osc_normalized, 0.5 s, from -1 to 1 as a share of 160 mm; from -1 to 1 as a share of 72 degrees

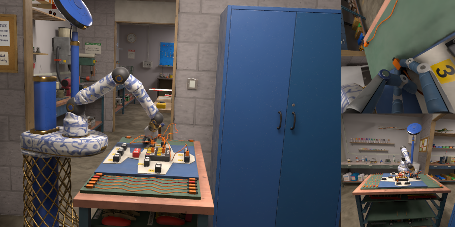R 388 295 48, -46 53 -71, 46 -54 -70, 24, tips 0 29 103, 13 5 147, -16 7 148. Base. Camera 1235 -1592 555, -34 93 -15, 93 35 4

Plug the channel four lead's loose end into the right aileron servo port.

[0.000, 0.000, 0.000, 0.000, 0.000, 0.000, 0.88, 0.000, 0.000, 0.000, -0.013, -0.014, 0.000, 0.001, 0.007, 0.001, 0.000, 0.000, 0.000]
